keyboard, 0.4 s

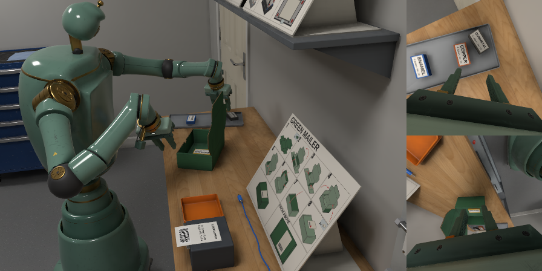R -150 577 1118, 28 86 43, -95 20 23, 33. L 52 636 1590, 16 94 29, 86 1 -51, 58. Base. Camera 735, -2 44 90, 100 5 0

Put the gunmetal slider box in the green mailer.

L> d42 f9 w45 q31 l1
